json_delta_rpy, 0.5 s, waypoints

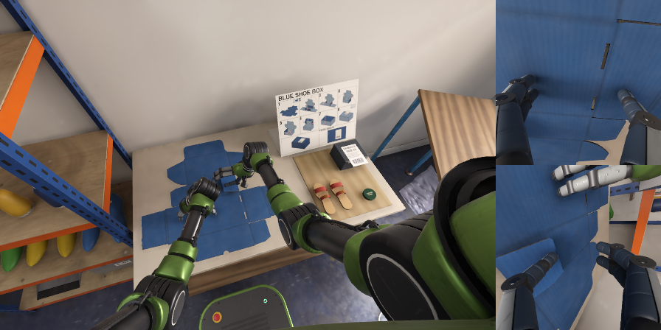R 604 -47 69, 10 82 -56, 7 56 83, 57, tips 0 -40 146, 12 34 146, -12 34 146. L 506 82 17, 10 -1 -99, 2 100 -1, 122, tips 0 70 145, 12 -70 146, -12 -68 146. Base. Head -16 56. Camera 97 -19 928, 54 -16 -83, -28 -96 0

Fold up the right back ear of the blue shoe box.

{"right": {"position": {"x": 1.6, "y": 5.4, "z": -15.5}, "rotation": {"roll": 0.1, "pitch": 0.0, "yaw": 0.0}, "grip": 0.44, "thumb": {"thumb_x": 0.0, "thumb_y": 1.1, "thumb_z": -1.1}, "index": {"index_x": 0.0, "index_y": -0.3, "index_z": 0.0}, "middle": {"middle_x": 0.0, "middle_y": -0.3, "middle_z": 0.0}}, "left": {"position": {"x": 0.3, "y": -0.4, "z": -12.3}, "rotation": {"roll": 0.8, "pitch": -0.4, "yaw": 0.3}, "grip": 0.85, "thumb": {"thumb_x": 0.0, "thumb_y": -9.9, "thumb_z": 3.0}, "index": {"index_x": 0.0, "index_y": 11.6, "index_z": 3.9}, "middle": {"middle_x": 0.0, "middle_y": 0.4, "middle_z": -0.1}}, "base": {"forward": 0.1, "left": -0.1, "turn_left": 0.0}, "head": {"pan": 0.1, "tilt": 0.0}}
